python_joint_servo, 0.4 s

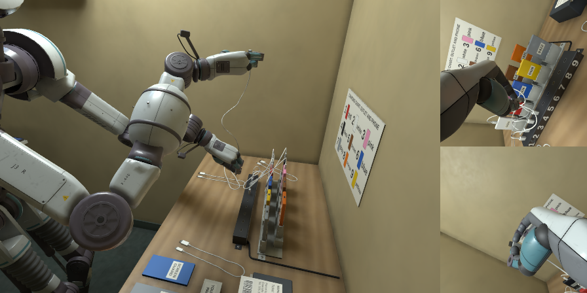R joints 67 21 -44 113 -5 -63 140, 797 55 628, 65 76 7, 76 -65 0, 2, tips 24 42 133, 28 73 135, 9 56 78. L joints 48 23 -43 106 7 -71 1, 765 56 199, 46 33 -83, -76 63 -16, 0, tips 21 -48 153, 24 -70 155, 9 -56 79. Torso joints 542. Base. Camera 611 -797 718, 9 89 -44, 100 -10 2
right.servo_j([1.172, 0.362, -0.764, 1.971, -0.092, -1.096, 2.446])
right.gripper.move(0.002)
right.move_thumb(0.024, 0.042, 0.133)
right.move_index(0.028, 0.073, 0.135)
right.move_middle(0.009, 0.056, 0.078)
left.servo_j([0.841, 0.407, -0.758, 1.848, 0.115, -1.232, 0.021])
left.gripper.move(0.000)
left.move_thumb(0.021, -0.048, 0.153)
left.move_index(0.024, -0.070, 0.155)
left.move_middle(0.009, -0.056, 0.079)
torso.move(0.542)
base.move(0.000, 0.000, 0.000)

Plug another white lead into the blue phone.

right.servo_j([1.231, 0.380, -0.732, 1.786, -0.061, -0.977, 2.437])
right.gripper.move(0.001)
right.move_thumb(0.025, 0.050, 0.130)
right.move_index(0.029, 0.065, 0.131)
left.servo_j([0.977, 0.125, -0.762, 1.508, -0.159, -1.391, 0.242])
left.move_thumb(0.023, -0.061, 0.149)
left.move_index(0.026, -0.058, 0.151)
left.move_middle(0.009, -0.055, 0.079)
